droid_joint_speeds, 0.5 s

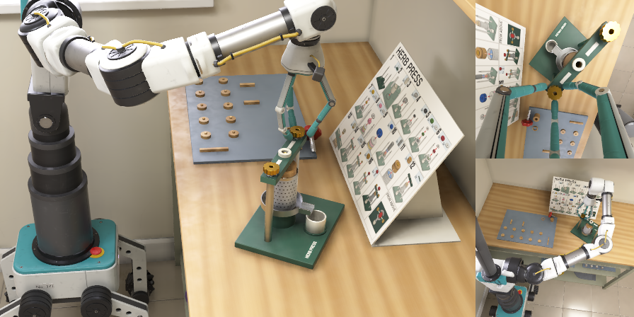R joints 119 64 -94 69 -87 109 25, 572 -475 198, 0 0 -100, -94 34 1, 38, tips 0 -25 199, 22 13 200, -22 12 200. Torso joints 268. Base. Camera 272 -1814 1025, 11 83 -55, 99 -12 2

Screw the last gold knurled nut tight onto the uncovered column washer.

[-0.04, 0.00, 0.07, 0.00, -0.03, 0.02, -1.99, 0.79, 0.000, 0.000, 0.000, 0.000, 0.000, 0.000, 0.000, 0.000, 0.000, 0.000, 0.000, 0.000, 0.000]
